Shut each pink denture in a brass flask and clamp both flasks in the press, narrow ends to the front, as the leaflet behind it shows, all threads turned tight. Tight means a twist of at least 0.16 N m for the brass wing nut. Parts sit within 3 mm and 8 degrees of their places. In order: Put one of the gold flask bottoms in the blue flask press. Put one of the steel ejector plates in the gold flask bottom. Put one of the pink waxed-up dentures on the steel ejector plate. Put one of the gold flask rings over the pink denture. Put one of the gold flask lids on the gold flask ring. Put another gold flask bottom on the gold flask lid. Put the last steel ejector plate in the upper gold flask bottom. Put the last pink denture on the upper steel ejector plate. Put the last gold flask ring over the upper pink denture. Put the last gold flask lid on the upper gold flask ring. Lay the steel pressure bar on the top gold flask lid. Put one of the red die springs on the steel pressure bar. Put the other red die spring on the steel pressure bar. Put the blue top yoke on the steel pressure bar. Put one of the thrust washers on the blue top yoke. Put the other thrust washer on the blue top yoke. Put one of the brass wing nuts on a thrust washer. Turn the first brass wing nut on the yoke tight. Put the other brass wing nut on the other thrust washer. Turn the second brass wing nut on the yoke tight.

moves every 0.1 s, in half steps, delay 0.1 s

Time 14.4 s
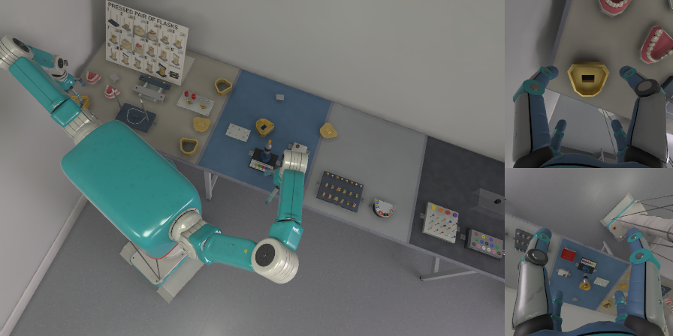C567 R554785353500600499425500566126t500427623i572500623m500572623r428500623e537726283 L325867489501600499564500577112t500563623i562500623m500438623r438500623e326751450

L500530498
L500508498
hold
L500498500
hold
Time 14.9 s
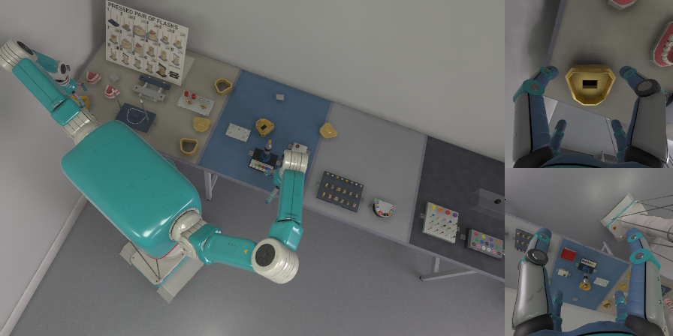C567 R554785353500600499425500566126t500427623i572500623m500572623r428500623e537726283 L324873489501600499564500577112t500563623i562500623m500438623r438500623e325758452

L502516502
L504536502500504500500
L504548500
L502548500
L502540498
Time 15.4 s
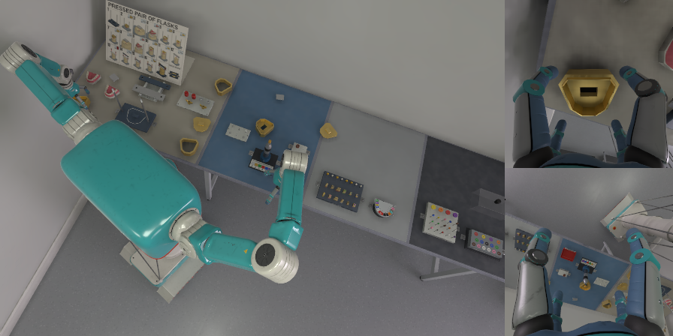C567 R554785353500600499425500566126t500427623i572500623m500572623r428500623e537726283 L325881490501600499565500576112t500563623i562500623m500438623r438500623e325764454

L500526498
L498512500
hold
hold
hold
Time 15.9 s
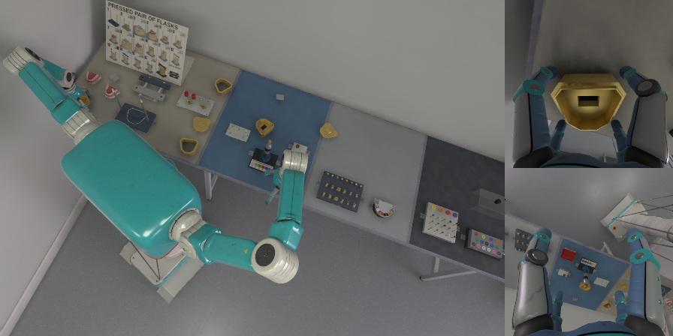C567 R554785353500600499425500566126t500427623i572500623m500572623r428500623e537726283 L325886490501600499565500576112t500563623i562500623m500438623r438500623e325770456

Lt500492500i494500500m500506500r506500500
Lt500487500i488500500m500512500r512500500
Li488500500m500512500r512500500
Lt500495500i488500500m500512500r512500500
Lt500507500i501500500m500511500r511500500
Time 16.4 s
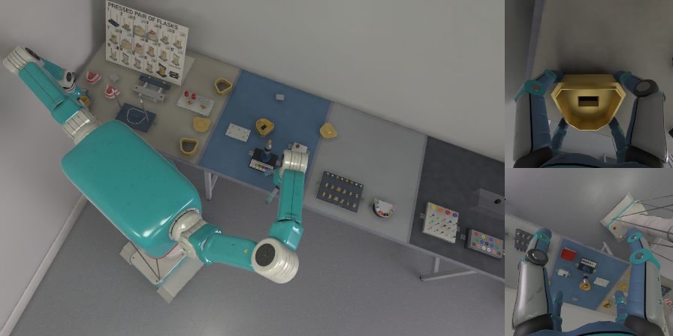C567 R554785353500600499425500566126t500427623i572500623m500572623r428500623e537726283 L325886490501600499565500576092t500554623i555500623m500448623r448500623e325770456

L500498496t500496501i486500500m500512500r512500500
Lt500482500i468500496m500525496r525500496
Lt500469496i453500488m500539487r539500487
Lm500539487r539500487
Li454500488
L500494500
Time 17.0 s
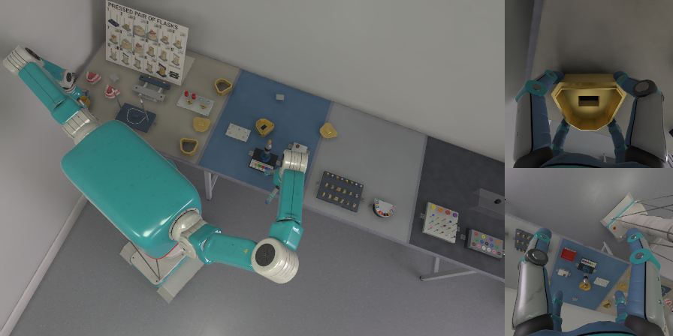C567 R554785353500600499425500566126t500427623i572500623m500572623r428500623e537726283 L325886489501600499565500576084t500553623i553500623m500456623r456500623e325770456

L500484500
L498464500
L498434502
L500402502502502500500
L506380500502506500500
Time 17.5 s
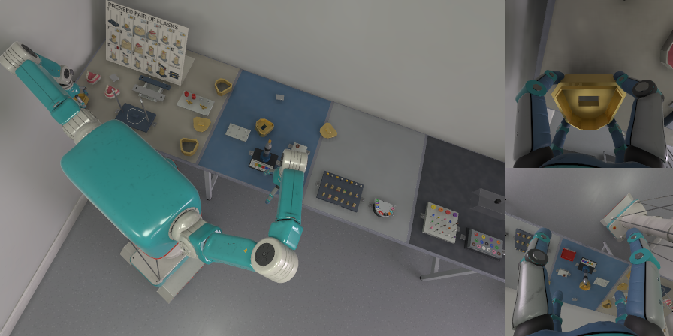C567 R554785353500600499425500566126t500427623i572500623m500572623r428500623e537726283 L325878489501600499565500576084t500553623i553500623m500456623r456500623e325764454

L516372498500508500500
L532370496500510500500
L550378492500514500500e512422452
L570388489500518500500e510436452
L586404485500520498500e512450462
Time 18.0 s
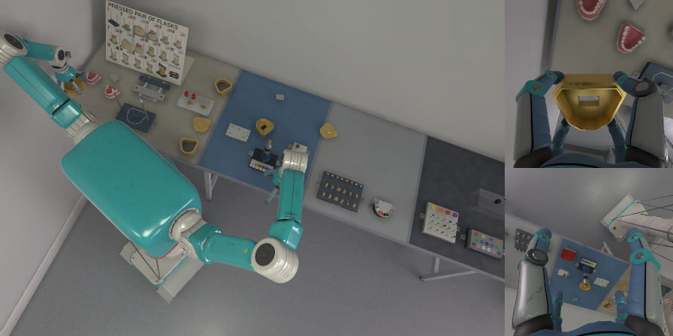C567 R554785353500600499425500566126t500427623i572500623m500572623r428500623e537726283 L334846488500600499573500569084t500553623i553500623m500456623r456500623e328740443

L600422483500522500500e516462476
L612440481500522500500e516478490
L618454479500522498500
L620462477500520498500
L622468477500516498500
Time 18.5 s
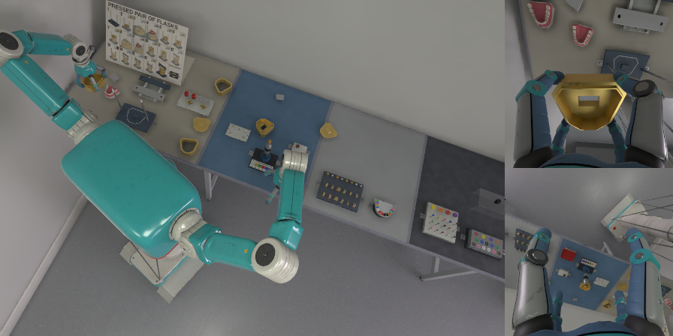C567 R554785353500600499425500566126t500427623i572500623m500572623r428500623e537726283 L363830483500600499585500552084t500553623i553500623m500456623r456500623e331731437

L616474479500512498500
L608480481500508498500i454499488r538499487
L586490483500506500500i454499488r538499487
L558500488i454499488r538499487
L534504494i454498488r538498487
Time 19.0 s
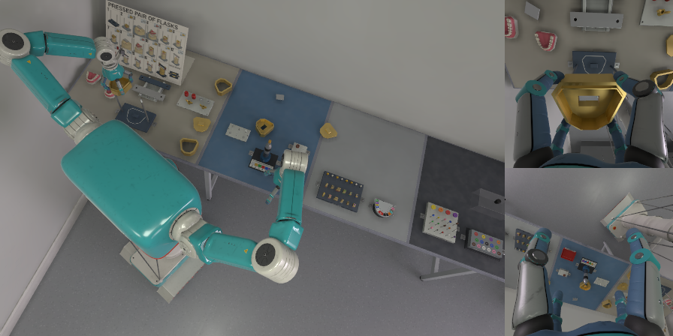C567 R554785353500600499425500566126t500427623i572500623m500572623r428500623e537726283 L390828479499600499590501544084t500553623i553500623m500456623r456500623e331743449

L516500496i454498487r538498487
Li454498487r538498487
L500492498500500498500i454498488r538498487
Li454498488r538498487
Li454498488r538498487
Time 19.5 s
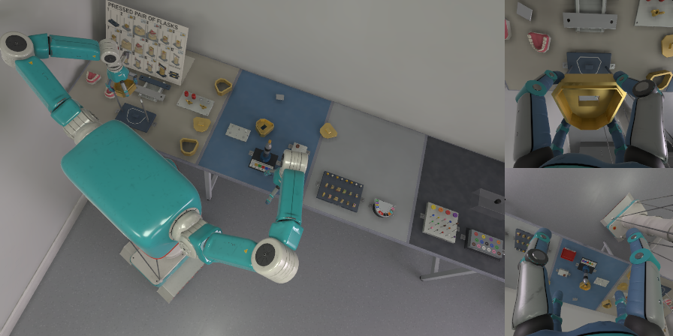C567 R554785353500600499425500566126t500427623i572500623m500572623r428500623e537726283 L393829478500600499590500544084t500553623i553500623m500456623r456500623e330750453

L500500496500502500500i454498487r538498487
L502520490500504500500i454498487r538498487
L502546484500506500500i454498488r538498487
L500574488i454498488r538498487
L500594492i454498488m499538487r538498487
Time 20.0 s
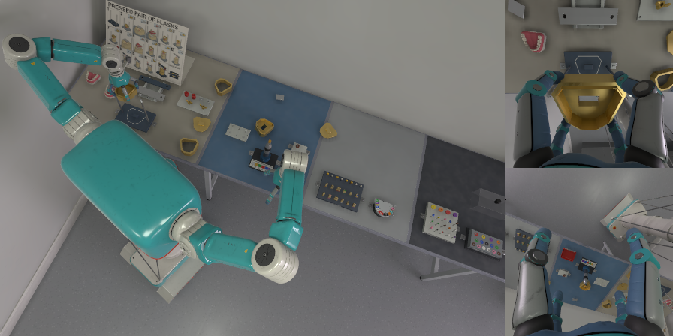C567 R554785353500600499425500566126t500427623i572500623m500572623r428500623e537726283 L393837476500600499591500542084t500553623i553500623m500456623r456500623e329755455

L500604496i454498487m499538487r538498487
L502600496i454498487m499538487r538498487
L500586496i454498488m499538487r538498487
L500568496i454498488m499538487r538498487
L500546498i454497487m499538487r538497487
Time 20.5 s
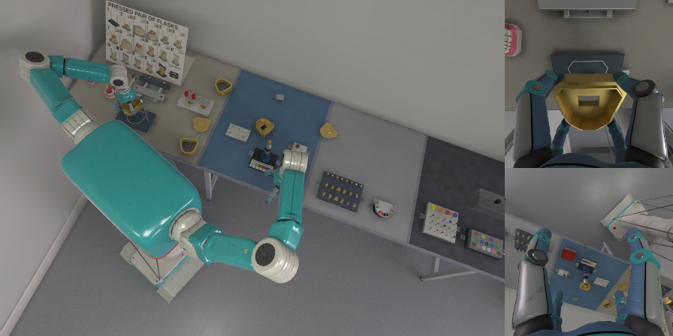C567 R554785353500600499425500566126t500427623i572500623m500572623r428500623e537726283 L393864476501600499591500542084t500553623i553500623m500456623r456500623e329780460

L500528498i454497487m499538487r538497487
Li454497487m499538487r538497487
Li454497488m499538487r538497487
L500492498i454497488m499538487r538497487
Li454497487m499538487r538497487
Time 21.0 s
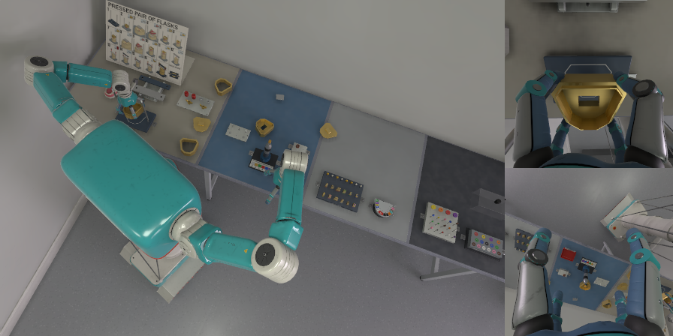C567 R554785353500600499425500566126t500427623i572500623m500572623r428500623e537726283 L393871476501600499591500541084t500553623i553500623m500456623r456500623e330787460

L500500498i454497487m499538487r538497487
L500520500502500502500i454497487m499538487r538497487
L502536500i454497487m499538487r538497487
L502536502500500502500i454497487m499538487r538497487
L500526502500500502500i454497487m499538487r538497487
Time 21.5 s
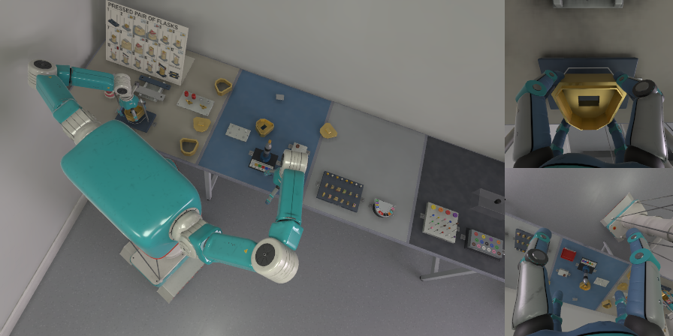C567 R554785353500600499425500566126t500427623i572500623m500572623r428500623e537726283 L393877476500600500591500541084t500553623i553500623m500456623r456500623e330792460

L500516500i454497487m499538487r538497487
L500508498i454497487m499538487r538497487
L500504498i454497487m499538487r538497487
L498502496i454497487m499538487r538497487
L500500496i454496487m499538487r538496487
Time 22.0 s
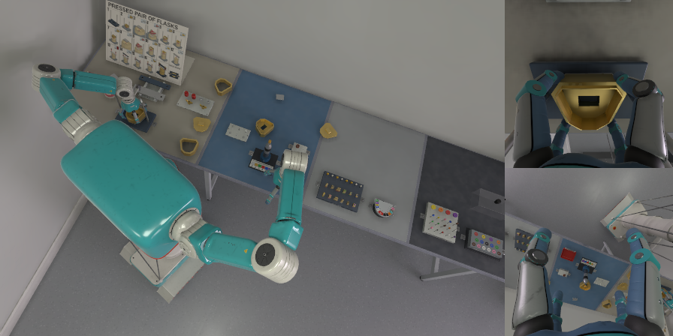C567 R554785353500600499425500566126t500427623i572500623m500572623r428500623e537726283 L393883477499600500591501541084t500553623i553500623m500456623r456500623e332797460

L500498496i454496487m499538487r538496487
L500498496i454496487m499538487r538496487
Li454496487m499538487r538496487
Li454496487m499538487r538496487
Li454496487m499538487r538496487
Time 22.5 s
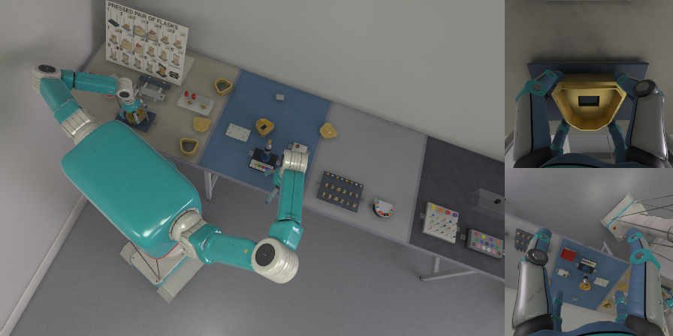C567 R554785353500600499425500566126t500427623i572500623m500572623r428500623e537726283 L394883477499600500591501542084t500553623i553500623m500456623r456500623e332798459

Li454496487m499538487r538496487
Li454496487m499538487r538496487
L500492498500500500500i454496487m499538487r538496487
Li454496487m499538487r538496487
Li454496487m499538487r538496487
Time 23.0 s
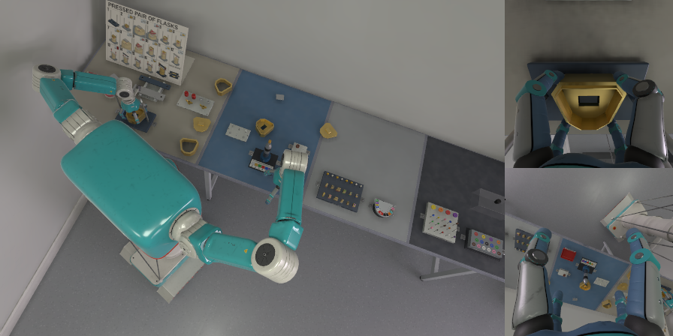C567 R554785353500600499425500566126t500427623i572500623m500572623r428500623e537726283 L394883477499600500591501542084t500553623i553500623m500456623r456500623e332798459

Li454496488m499538487r538496487
L500498498t500480499i466497495m499528493r528497493
Lt500494500i490499500m500509499r509499499
Lt500501500i501500500m500499500r499500500
Lt500502500i502500500m500498500r498500500
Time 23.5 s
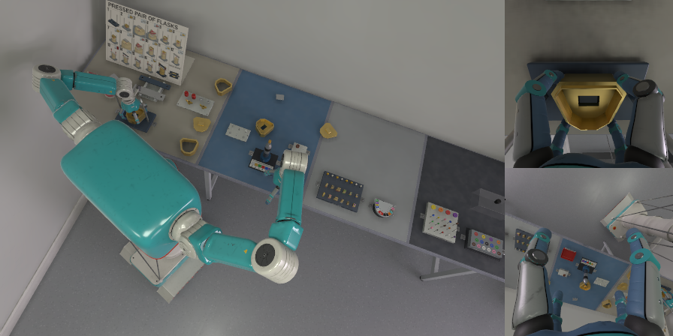C567 R554785353500600499425500566126t500427623i572500623m500572623r428500623e537726283 L394883477500600500591501542086t500554623i554500623m500455623r455500623e332798459

Lt500503500i503500500m500497500r497500500
Lt500504500i503500500m500496500r495500500
Lt500510500i512500500m500484500r484500500
Lt500506500i509500500
Li504500500
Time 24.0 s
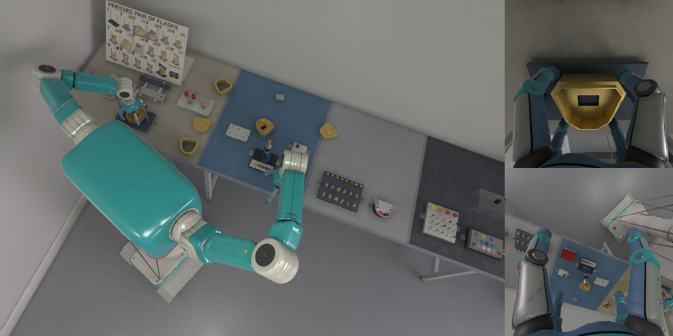C567 R554785353500600499425500566126t500427623i572500623m500572623r428500623e537726283 L394883476499600500591501542105t500563623i563500623m500444624r444500624e332798459

Lt500499500i498500500
hold
hold
L498496500
L498488500
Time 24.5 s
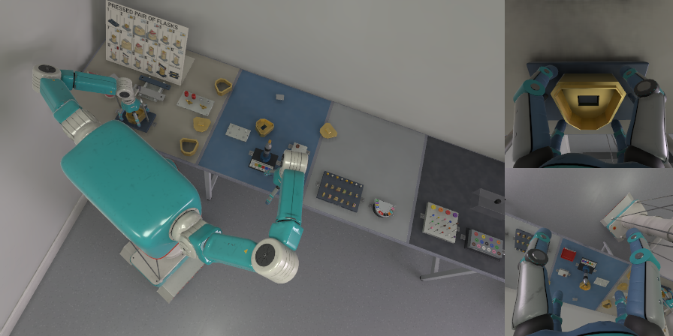C567 R554785353500600499425500566126t500427623i572500623m500572623r428500623e537726283 L394883476499600500591501542112t500563623i563500623m500437623r438500623e332798459

L498476498
L498452498
L498426500
L500396502500500498500
L498376502
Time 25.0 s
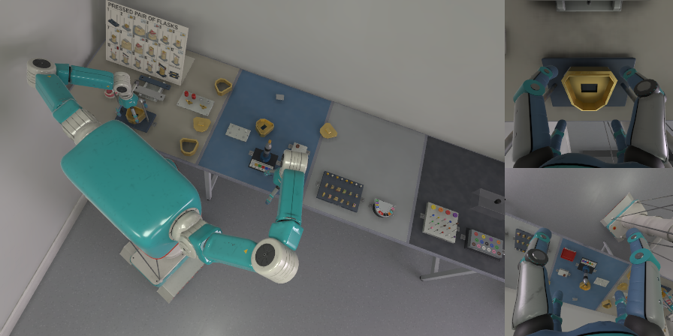C567 R554785353500600499425500566126t500427623i572500623m500572623r428500623e537726283 L393871476499600500591501542112t500563623i563500623m500437623r438500623e330790460

L498368502498502498500
L498366504
L492374512
L484386524500498500500
L472420544500496500500
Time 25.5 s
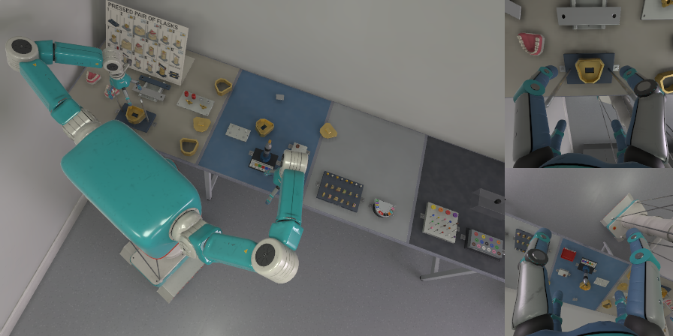C567 R554785353500600499425500566126t500427623i572500623m500572623r428500623e537726283 L392837479500600500591500541112t500563623i563500623m500437623r438500623e329760456

L461464564500494500500
L451518580498490500500
L445558588498488500500
L447580586500484500500
L449586582502480500500
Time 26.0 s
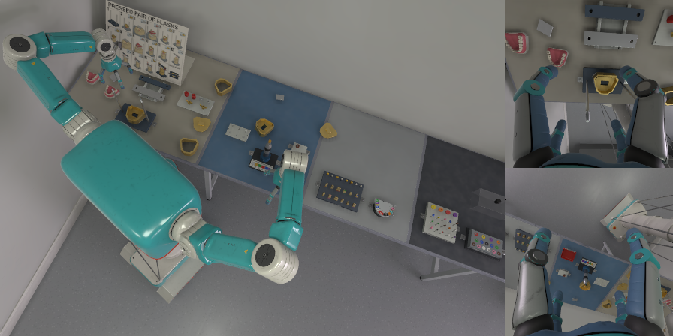C567 R554785353500600499425500566126t500427623i572500623m500572623r428500623e537726283 L381838498501600499587500549112t500563623i563500623m500437623r438500623e329755455

L451590578500476502500
L451592578500476502500
L453592580502480500500
L453588578502484500500
L459578570502488502500
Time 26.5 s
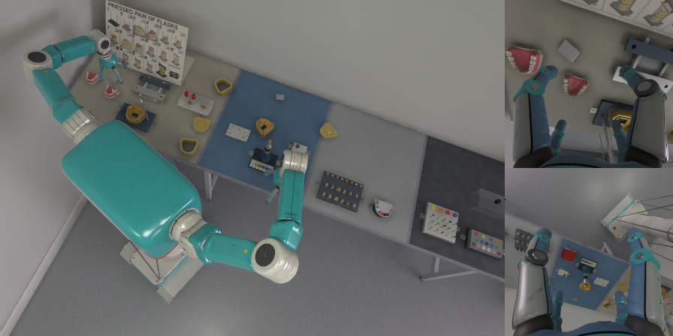C567 R554785353500600499425500566126t500427623i572500623m500572623r428500623e537726283 L367862520501600499576500565112t500563623i563500623m500437623r438500623e331782462

L466566560502492502500
L474550546
L484532530
L492514516
hold
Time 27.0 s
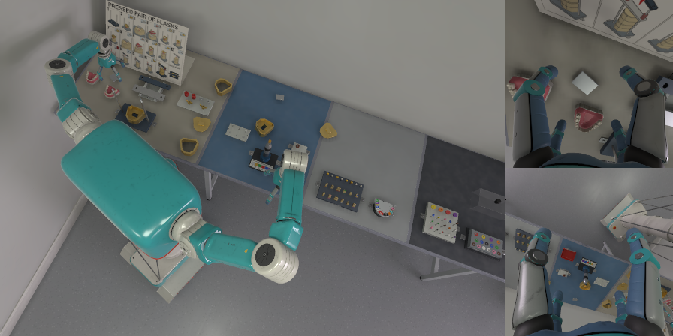C567 R554785353500600499425500566126t500427623i572500623m500572623r428500623e537726283 L360877532500600499573501569112t500563623i563500623m500437623r438500623e342799467

hold
hold
L496506500500498500500t500494500i496500500m500504500r505500500
L492514502t500487500i489500500m500511500r512500500
L494522502500498500500i489500500m500511500r512500500
L496524502i489500500m500511500r512500500
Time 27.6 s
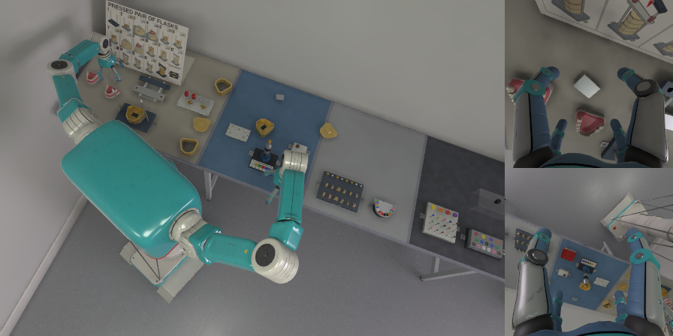C567 R554785353500600499425500566126t500427623i572500623m500572623r428500623e537726283 L359878533500600499572500569102t500557623i559500623m500441623r442500623e344800467

L498526500t500497500i489500500m500511500r512500500
L498524498t500497500i489500500m500511500r512500500
L500522498t500495500i488500500m500512500r512500500
L500516500t500493500i489500500m500511500r505500500
L500512500t500492500i495500500m500505500r505500500
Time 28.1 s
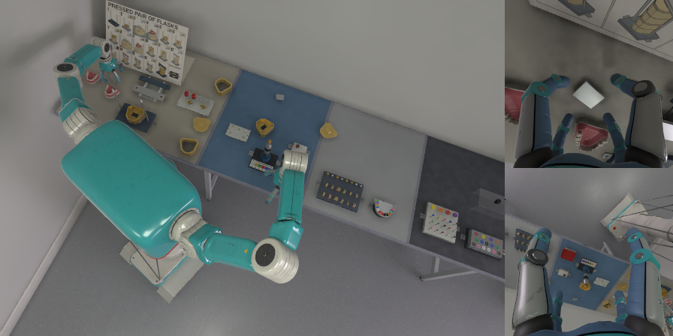C567 R554785353500600499425500566126t500427623i572500623m500572623r428500623e537726283 L359886533500600499572500570076t500548623i542500623m500458623r460500623e348805468

L500510500t500489500i496500500m500504500
L500508500t500493498i488500497m500512497r513500497
L500506498t500497500i498500500m500502500r502500500
Lt500494499i492500498m500508498r508500498
Lt500499501i505500501m500496501r495500501
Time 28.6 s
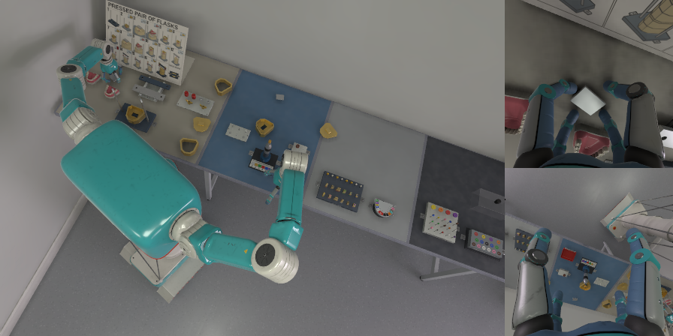C567 R554785353500600499425500566126t500427623i572500623m500572623r428500623e537726283 L359888533500600500572500570053t500536622i531500622m500470622r470500622e350807468

Lm500496501r496500501
Li507500502
Lt500496500i499500501m500503500r504500500
Lt500488500i490500501m500511501r512500500
Lt500488500i489500501m500511500r512500500
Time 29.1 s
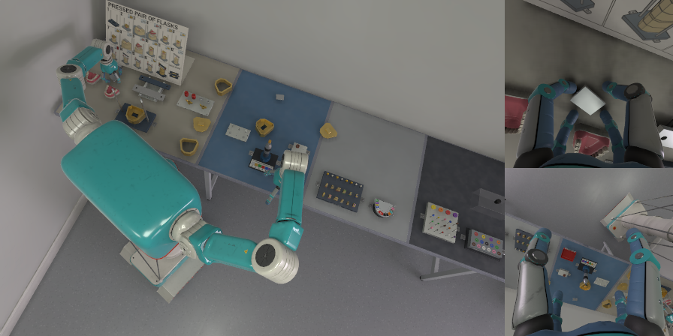C567 R554785353500600499425500566126t500427623i572500623m500572623r428500623e537726283 L359888533500600500572500570052t500534623i532500622m500468623r467500623e350807468

Lt500488500i489500500m500512500r512500500
Lt500494500i496500500m500506500r503500500
Lt500499500i500500499m500505500r500500499
Lt500496498i493500498m500505498r508500497
Lt500493497i488500496m500509496r513500495
Lt500493497
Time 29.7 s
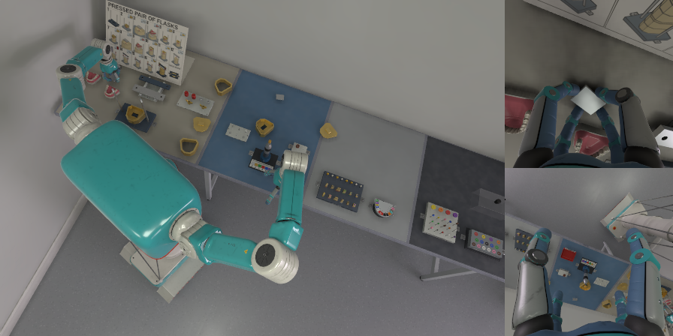C567 R554785353500600499425500566126t500427623i572500623m500572623r428500623e537726283 L358888533500600500572500570028t500521624i527500623m500480623r476500624e349807468

hold
Lr511500496
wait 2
L502490498
L502474498
L502440498500498500500
L508410494500494500500
L526392486500486500500
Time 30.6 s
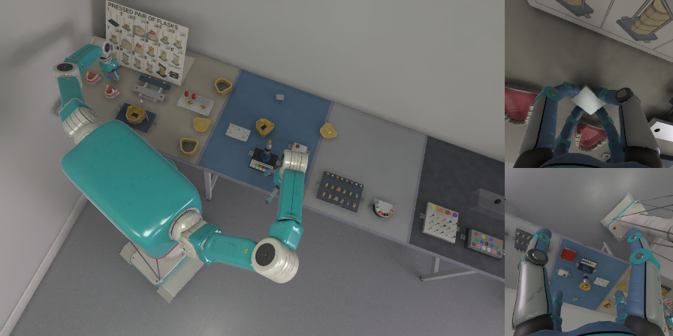C567 R554785353500600499425500566126t500427623i572500623m500572623r428500623e537726283 L359883533500600499571500570028t500521623i526500623m500480623r476500624e346803467

L548388476498478500500
L576412463498470500500
L600440451498462500500
L612472441498460500500
L615492433500464500500
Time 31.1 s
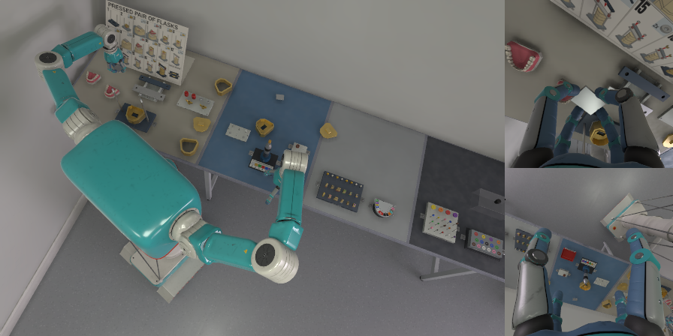C567 R554785353500600499425500566126t500427623i572500623m500572623r428500623e537726283 L375859525500600499554501584028t500521623i526500623m500480623r476500624e338788467

L607506419500474500500
L587510407498484500500
L549514390498492498500
L509518382
L481528390500498500500
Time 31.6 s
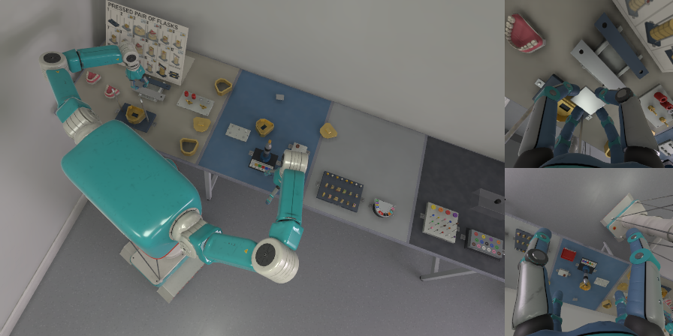C567 R554785353500600499425500566126t500427623i572500623m500572623r428500623e537726283 L400861502500600499535501594028t500521623i526500623m500480623r476500624e340790467

R498496498 L473534410
L478540442
L488538470
L496524490
hold
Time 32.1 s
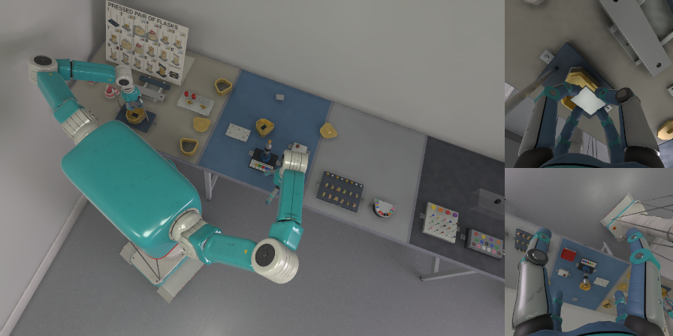C567 R554785353500600499425500566126t500427623i572500623m500572623r428500623e537726283 L395871482500600500535500594028t500521623i526500623m500480623r476500624e332789462

hold
Li489501497m501509496r511501497
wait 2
L498504490
L494510480
L492514478
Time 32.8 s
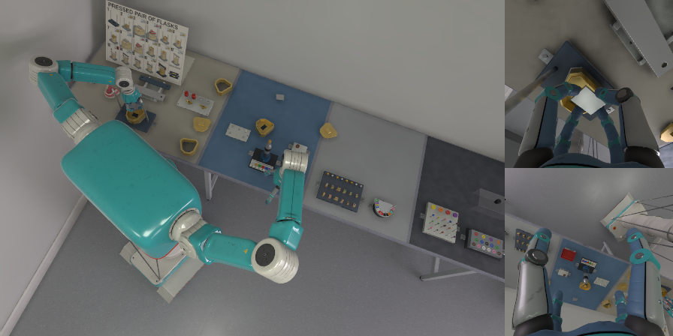C567 R554785353500600499425500566126t500427623i572500623m500572623r428500623e537726283 L395872481500600499535501594028t500521623i526500624m500480623r476500624e332790462

L492514480
L494514484
L496514490
L498512496
L500508498
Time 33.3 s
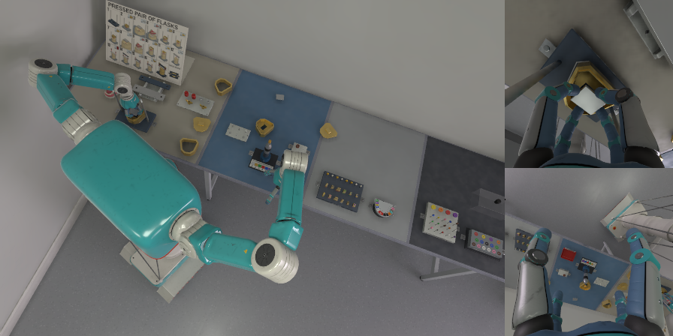C567 R554785353500600499425500566126t500427623i572500623m500572623r428500623e537726283 L394877477500600499535501594028t500521623i526500624m500480623r476500624e331791461

L500504498
L500502500
hold
L498500500
hold
hold
L500498500i490501497m501509496r511501496
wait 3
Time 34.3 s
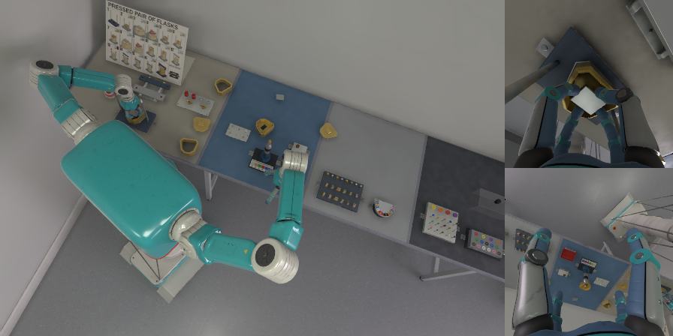C567 R554785353500600499425500566126t500427623i572500623m500572623r428500623e537726283 L394878476500600499535501594028t500521623i526500624m500480623r476500624e332793460

Li490501497m501509496r511501496
Li490501497m501509496r511501496
Li490501497m501509496r511501496
Li490501497m501509496r511501496
Lt500495498i493501498m500506497r508501497
Lt500499499i498500499m500502499r502500499
Lt500501500i501500500m500499500r499500500
Lt500502500i502500500m500498500r498500500
Lt500503500i504500500m500497500r496500500
Lt500505500i505500500m500495500r495500500
Lt500505500i507500500m500494500r494500500
Lr494500500
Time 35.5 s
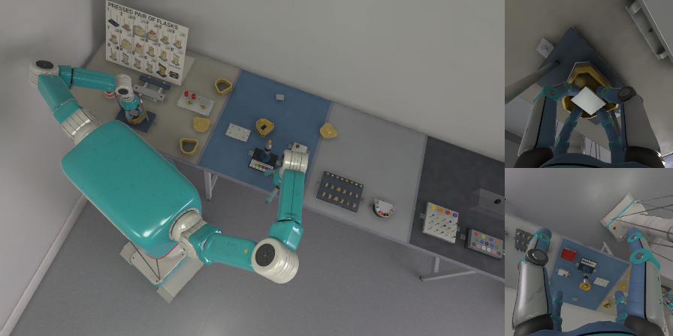C567 R554785353500600499425500566126t500427623i572500623m500572623r428500623e537726283 L394878477500600499535501594035t500524623i527500623m500476623r474500623e332793460

Lt500504500i507500501
Lt500505501i508500501m500499500r493500501
Lt500506501i509500501r493500501
Lr492500501
Lt500507501i510500502
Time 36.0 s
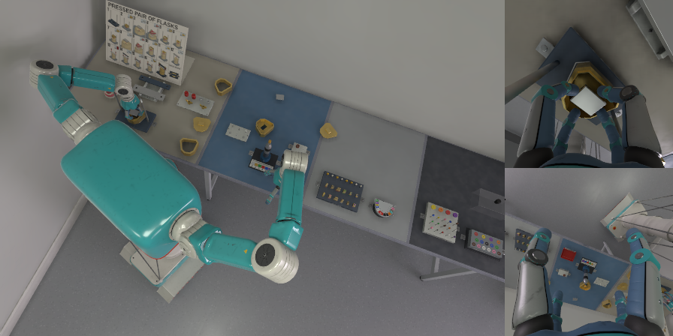C567 R554785353500600499425500566126t500427623i572500623m500572623r428500623e537726283 L394878477500600499535501594040t500525622i528500622m500472623r474500622e332793460

L498492498i511500502r491500502
L498486500t500507502r491500502
L496480500t500505502i510500502r493500502
L498472500t500501500i499500500m500502500r501500500
L500466500t500494498i489500498m500507498r510500498
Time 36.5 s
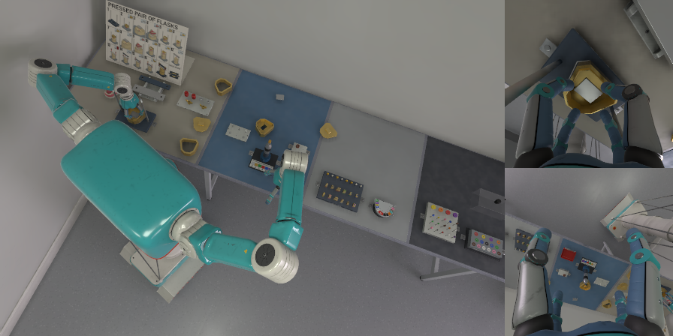C567 R554785353500600499425500566126t500427623i572500623m500572623r428500623e537726283 L394875476500600499535501594047t500532624i538500624m500472623r466500624e331791460

L500468500t500496499i495500499m500499500r506500499
L498476500i495500500m500498500
L498486500t500498499i497500499m500501499r503500499
Lt500500501i498500500m500498500r499500500
Li499500500
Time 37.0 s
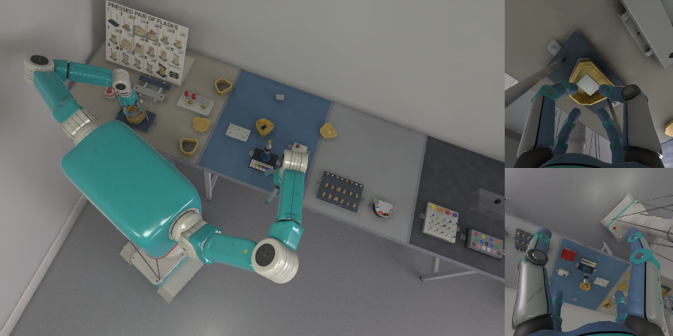C567 R554785353500600499425500566126t500427623i572500623m500572623r428500623e537726283 L393869477500600499535501594040t500527622i529500623m500474622r473500622e330786461

Lt500501501m500498501
hold
L500492500t500505499i505500500m500495500r495500500
L500466500t500513499i513500500m500486500r487500500
L500434500t500521500i521500500m500479500r479500500
L500400500t500518500i519500500m500481500r481500500
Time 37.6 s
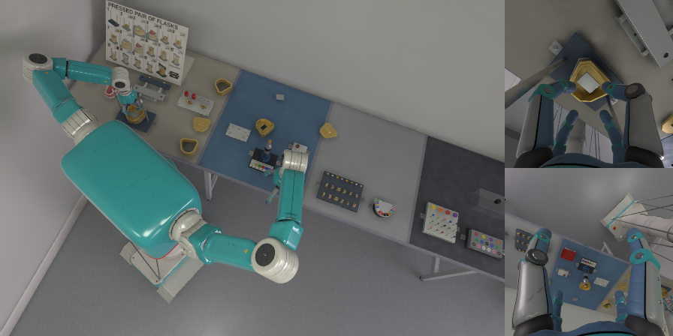C567 R554785353500600499425500566126t500427623i572500623m500572623r428500623e537726283 L394865477500600499535501594059t500537623i536500623m500464623r464500623e330784461

L498376500
L496364502i513500499r489500499
L490370502500502500500i513500498r491500499
L478396514500504498500r497500500
L464436532500506498500i501500500
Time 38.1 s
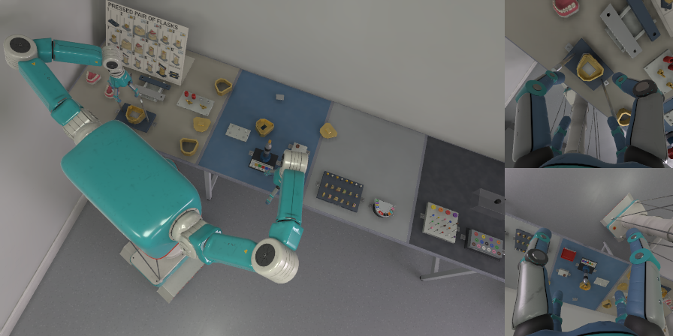C567 R554785353500600499425500566126t500427623i572500623m500572623r428500623e537726283 L392833477500600500536500593089t500551623i554500623m500449623r447500623e329757456

L444494554500510500500i498500500r501500500
L425538567500516500500i497500501
L415562573500524500500r501500500
L411572573500530500500
L411576573502536500500i499500500
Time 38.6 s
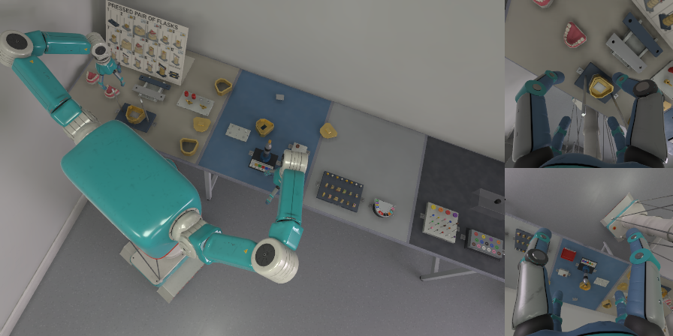C567 R554785353500600499425500566126t500427623i572500623m500572623r428500623e537726283 L375838494500600499549501587089t500551623i553500623m500449623r448500623e330746451

L413574573502540500500
L415572573502540500500
L411574573502538500500
L413574575502532500500
L415572573502526500500
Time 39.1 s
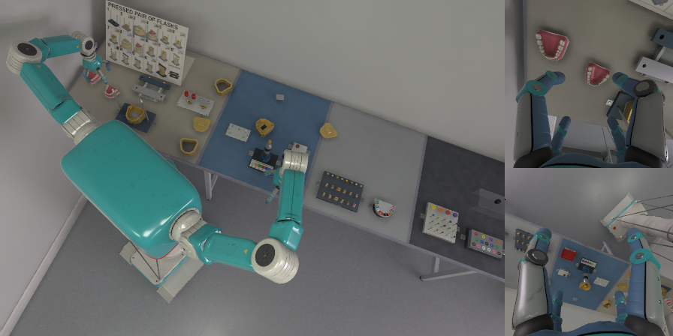C567 R554785353500600499425500566126t500427623i572500623m500572623r428500623e537726283 L351859514501600499576500565089t500551623i552500623m500449623r448500623e327766457

L423564565502520500500
L434556557502514500500
L452540544502508502500
L468526530502504502500
L484510514
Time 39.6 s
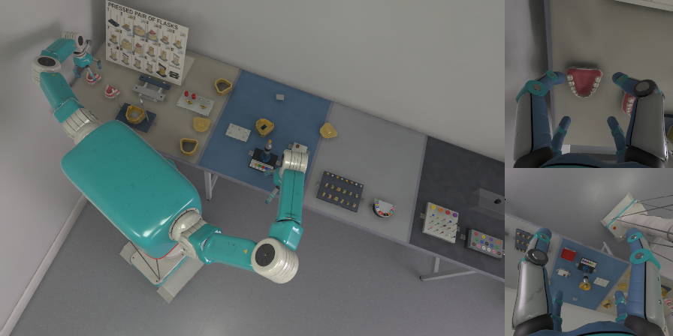C567 R554785353500600499425500566126t500427623i572500623m500572623r428500623e537726283 L334874529501600499584500554089t500551623i552500623m500449623r448500623e334791463

L494502504
hold
hold
L498518502500484500500
L496538504500472500500
